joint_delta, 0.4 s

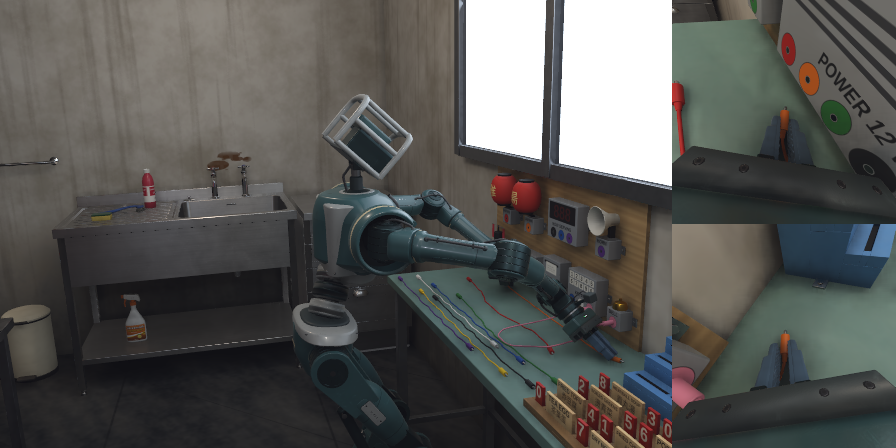R joints 87 40 -119 82 -140 76 -62, 594 -386 17, 45 -63 -64, -81 -58 0, 12. L joints 88 14 -124 69 -126 81 -55, 620 231 15, 44 63 -64, 82 -57 0, 12. Torso joints 350. Base. Camera -356 -1703 717, 18 96 -22, 98 -19 -4

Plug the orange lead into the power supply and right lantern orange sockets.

R518522496545492517500488 L514508502532503514505488 B500500500
